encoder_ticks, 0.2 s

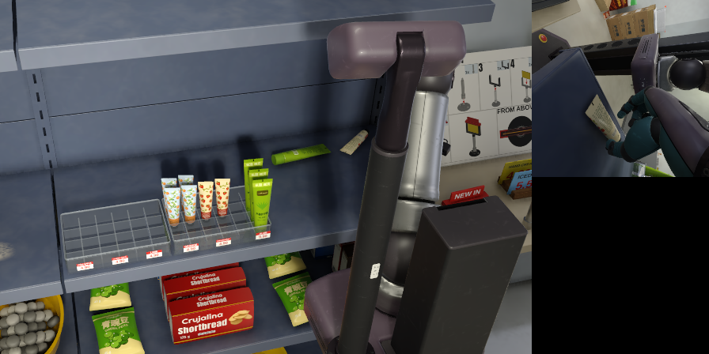R joints 25 41 -8 93 12 99 130, 362 -126 880, 2 64 -77, -100 4 0, 24, tips 15 19 125, 16 74 126, 6 44 74, -10 40 66, -21 39 60. Torso joints 609. Base. Camera -769 577 1967, 74 -25 -62, -29 -96 4
2338,2513,1953,3107,2184,3172,3524,24,15,19,125,16,74,126,6,44,74,-10,40,66,-21,39,60,609,0,0,2048

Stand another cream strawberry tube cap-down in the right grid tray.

2338,2532,1952,3107,2186,3153,3519,17,14,24,125,15,68,126,6,44,74,-10,41,65,-21,39,60,609,0,0,2048
